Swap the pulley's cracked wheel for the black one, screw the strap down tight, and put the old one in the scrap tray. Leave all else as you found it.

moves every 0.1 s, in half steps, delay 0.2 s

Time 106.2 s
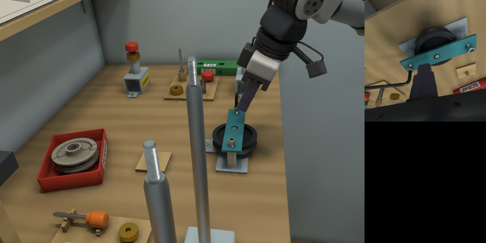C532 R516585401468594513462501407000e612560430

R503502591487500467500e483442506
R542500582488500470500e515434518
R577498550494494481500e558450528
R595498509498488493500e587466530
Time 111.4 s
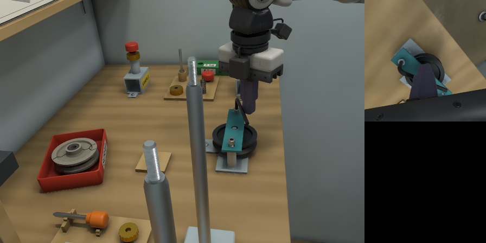C532 R522587401500600500574500433000e606540433

R456500503500492500500
R416500514500486500500
R411502544502484501500
R444502577502484501500e468486488
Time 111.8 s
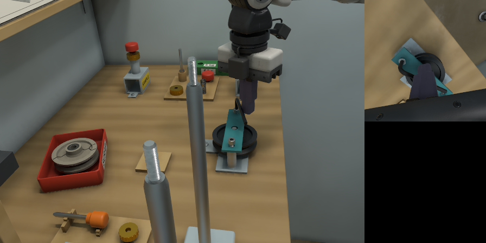C532 R519587401500600500575500434000e603540432

R494500596501484503500e519492507
R539498589499484502500e556498521
R578500554499484502500e583506529
R595502509502484501500e590506527
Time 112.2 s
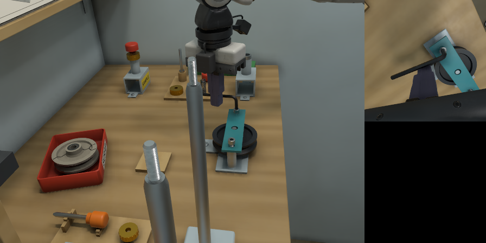C532 R508587414501600500583499444000e596538430

R584500458502484501500e572506518
R557498421500484500500e538506508
R508500403499484497500e482506496
R464500408499484497500e437500485
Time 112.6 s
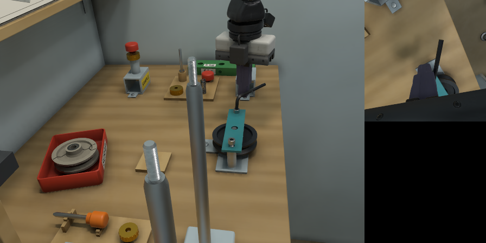C532 R524587417499600500588501453000e613539435

R427502437e413496476
R413502476500496500500e414494472
R411500520e431492474
R420500556e448492479
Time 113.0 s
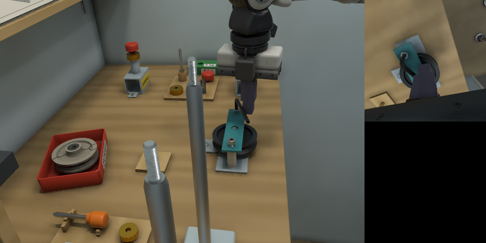C532 R520588400500600500593500462000e604539432

R447498585e472488490
R480500599
R519500599
R547498586
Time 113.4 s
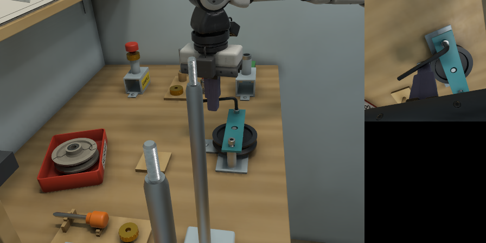C532 R504588409501600499593499463000e592537428

R567502561e571500526
R573500538
R570500513
R563502496
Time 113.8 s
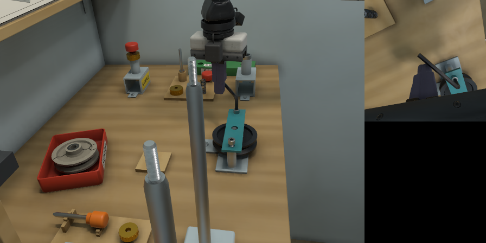C532 R512588426500600499593500463000e602538432

R556500482
R550500474
R544500467e538502506
R539500463e528496504
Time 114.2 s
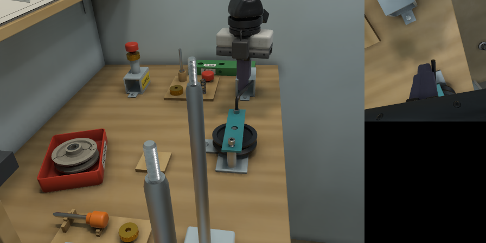C532 R525588426499600500593501463000e615539435

R534500459
R532500454
R524500451
R519500449
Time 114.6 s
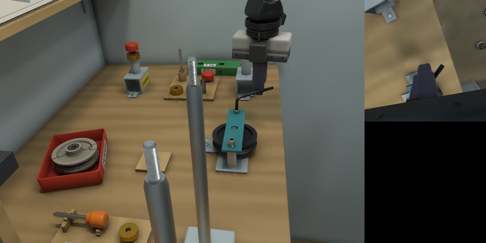C532 R531588420499600500593502462000e621540436

R511500447
R508500443
R502500443
R497500445
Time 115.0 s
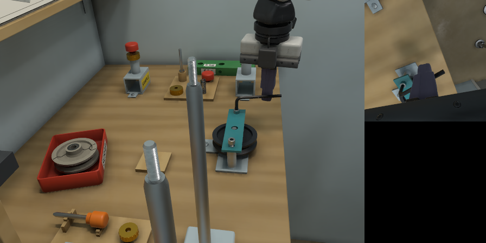C532 R534588412498600501592502462000e621540436

R495500456
R495502468
hold
hold
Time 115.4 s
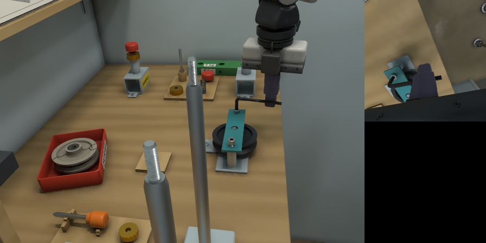C532 R534587406500600502592501461000e619541436

R500502489
R504500501e508498501
R504498512e510494502
R503494520
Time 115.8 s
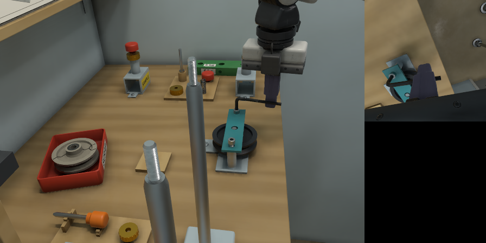C532 R534587406500600502592501462000e618541436

R501482515
R497472508500498500526
R481472499502488505500
R467480498504472508500
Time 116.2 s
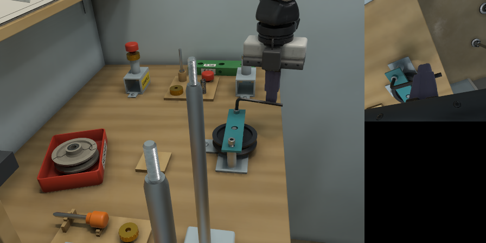C532 R535586408500600500593500463000e620539436

R473488498504444506500
R489496500504418501500e494494500
R500500500504406500500e500490500
R500500500504404500500
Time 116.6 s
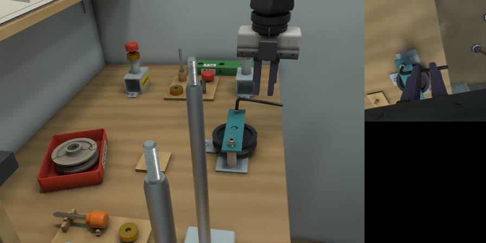C532 R530581408496600502598504483023e617538436

R500500500504404500500
R500502500504402500500e502498501
R500500500504402500500
R496500499504408500500
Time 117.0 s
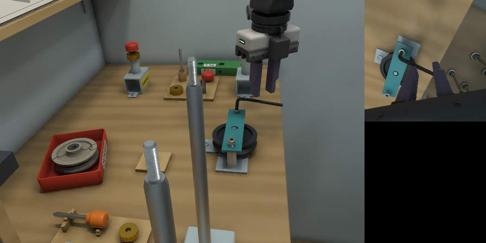C532 R530581408496600502588503548026e617537436

R475506497505430504500
R456516497506454507500e476506495
R465524498504478506500e478504496
R484526498
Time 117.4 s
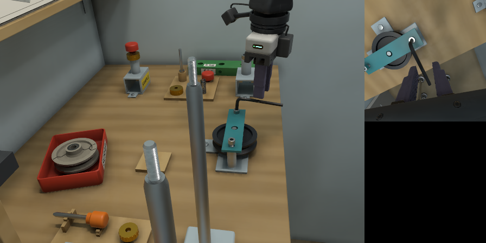C532 R528582408495600502543501590026e616537435

R498522499
hold
R502500501500500500500
hold
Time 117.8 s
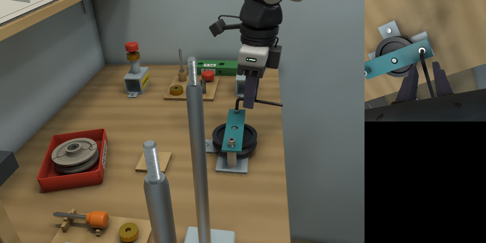C532 R524586408492600503534500594026e614539435

R499500502500500500474
hold
hold
hold
